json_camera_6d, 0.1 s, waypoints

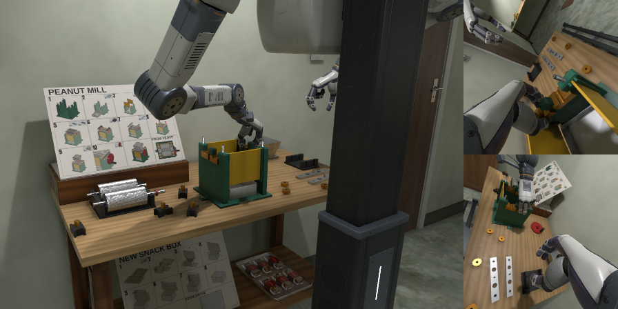R 333 -176 1398, -2 96 28, -100 -3 4, 39, tips 15 20 124, 23 73 125, 6 73 125, -10 41 66, -22 39 59. L 54 -28 1304, -18 83 52, -85 13 -50, 24, tips 15 -25 124, 24 -64 125, 6 -64 125, -10 -43 56, -22 -41 51. Base. Camera 1261, 1 -96 -28
{"right": {"position": [0.333, -0.176, 1.398], "rotation": [-0.045, 0.277, -0.960, -0.999, -0.032, 0.038], "gripper": 0.039, "thumb": [0.015, 0.020, 0.124], "index": [0.023, 0.073, 0.125], "middle": [0.006, 0.073, 0.125], "ring": [-0.010, 0.041, 0.066], "little": [-0.022, 0.039, 0.059]}, "left": {"position": [0.054, -0.028, 1.304], "rotation": [0.490, 0.536, -0.688, -0.853, 0.132, -0.504], "gripper": 0.024, "thumb": [0.015, -0.025, 0.124], "index": [0.024, -0.064, 0.125], "middle": [0.006, -0.064, 0.125], "ring": [-0.010, -0.043, 0.056], "little": [-0.022, -0.041, 0.051]}, "base": [0.000, 0.000, 0.000]}

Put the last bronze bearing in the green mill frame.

{"right": {"position": [0.333, -0.175, 1.399], "rotation": [-0.045, 0.278, -0.960, -0.999, -0.032, 0.038], "gripper": 0.038, "thumb": [0.014, 0.020, 0.124], "index": [0.023, 0.073, 0.125], "middle": [0.006, 0.073, 0.125], "ring": [-0.010, 0.041, 0.066], "little": [-0.022, 0.039, 0.059]}, "left": {"position": [0.054, -0.028, 1.304], "rotation": [0.490, 0.541, -0.683, -0.854, 0.140, -0.502], "gripper": 0.009, "thumb": [0.016, -0.032, 0.123], "index": [0.023, -0.061, 0.125], "middle": [0.006, -0.060, 0.124], "ring": [-0.011, -0.043, 0.056], "little": [-0.021, -0.041, 0.052]}, "base": [0.000, 0.000, 0.000]}
